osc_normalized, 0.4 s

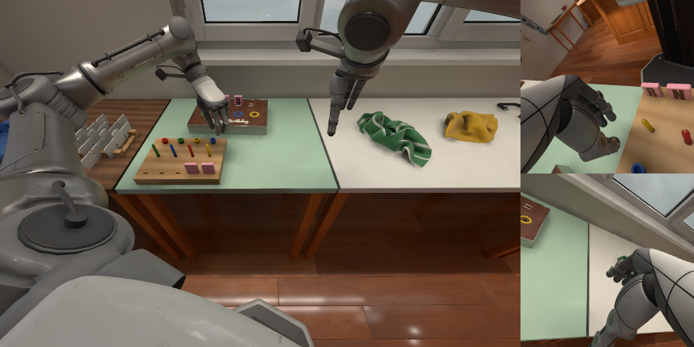R 559 54 247, 0 0 -100, 100 0 0, 104, tips 9 -10 133, 25 112 135, 7 113 135, -11 113 131. L 541 398 123, 1 -1 -100, 27 96 -1, 24, tips 15 -30 134, 26 -70 135, 7 -70 135, -11 -44 71. Base. Camera 126 37 485, 60 29 -74, 43 -90 0

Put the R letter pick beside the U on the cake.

[0.000, 0.000, 0.000, 0.000, 0.000, 0.000, -1.00, 0.000, 0.000, 0.000, 0.000, 0.000, 0.000, 0.000, 0.000, 0.000, 0.000, 0.000, 0.000, -0.231, -0.078, -0.020, 0.002, -0.003, -0.444, 0.53, 0.000, 0.000, 0.000, 0.000, 0.000, 0.000, 0.000, 0.000, 0.000, 0.000, 0.000, 0.000, 0.000, 0.000, 0.000]
